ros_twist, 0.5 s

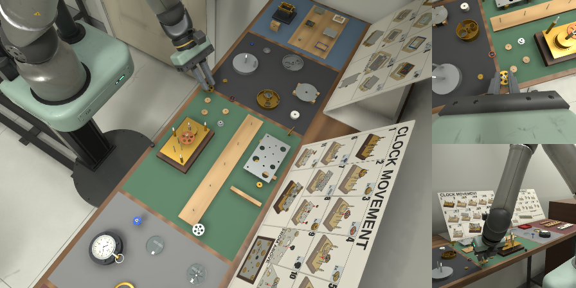R 386 228 889, 58 -12 -80, -21 -98 0, 16. Base. Camera 693 -234 1586, -23 39 -89, 85 53 1

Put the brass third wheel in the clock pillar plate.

twist: {linear: {x: 0.002, y: -0.001, z: -0.003}, angular: {x: 0.00, y: 0.00, z: 0.00}}
gripper: {position: 0.000}
cmd_vel: {linear: {x: 0.000, y: 0.000}, angular: {z: 0.000}}
